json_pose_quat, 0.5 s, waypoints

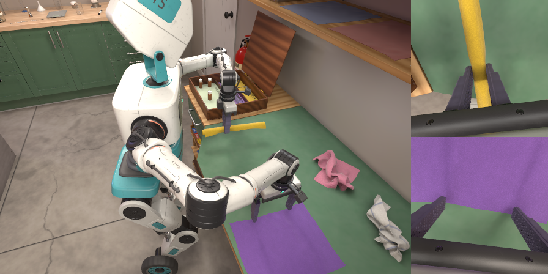R 459 -311 32, 2 1 -100, -96 -28 -2, 128. L 335 102 83, 0 0 -100, 16 -99 0, 25. Base. Camera 215 -790 812, 2 75 -66, 100 -4 -1
{"right": {"position": [0.459, -0.311, 0.032], "rotation": [0.011, -0.801, 0.598, -0.004], "gripper": 0.128}, "left": {"position": [0.335, 0.102, 0.083], "rotation": [0.002, 0.997, 0.078, 0.001], "gripper": 0.025}, "base": [0.000, 0.000, 0.000]}

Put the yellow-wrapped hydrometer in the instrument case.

{"left": {"position": [0.394, 0.226, 0.127], "rotation": [-0.002, 0.979, -0.203, 0.003], "gripper": 0.022}}
